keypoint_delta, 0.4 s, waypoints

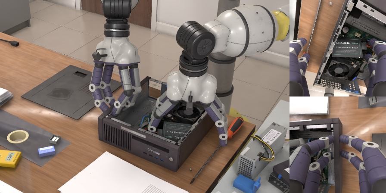R -79 850 1223, -1 93 -37, -84 20 51, 10, tips 29 -20 234, 29 16 232, -29 20 232, -29 -7 232. L 159 880 1144, 2 100 7, -99 1 16, 202, tips 30 115 235, 29 -115 234, -29 -116 235, -29 113 235. Camera 930, 1 55 84, 100 -2 0

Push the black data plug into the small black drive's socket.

R499497501494501502511498492t501530486i500462478m500462480r500532482 L500500504503498499495501503t500500500i500500500m500500500r500504499
